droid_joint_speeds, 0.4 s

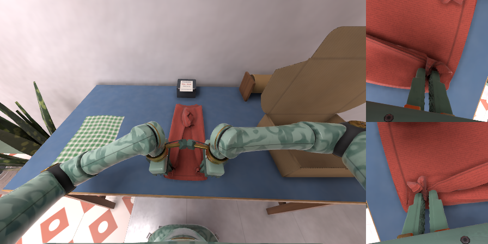R joints 80 37 -94 128 93 -92 32, 354 -79 817, 2 19 -98, 100 -4 1, 8. L joints 50 26 -61 125 101 -130 35, 358 56 817, 0 -18 -98, -100 3 0, 8. Torso joints 262. Base. Head 0 49. Camera 175 0 1294, 66 0 -75, 0 -100 0

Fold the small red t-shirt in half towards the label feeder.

[0.00, -0.01, 0.01, -0.04, 0.02, 0.01, -0.04, 0.92, 0.01, -0.01, 0.01, -0.03, -0.01, 0.01, -0.03, 0.99, 0.000, 0.000, 0.000, 0.000, 0.00, 0.00]
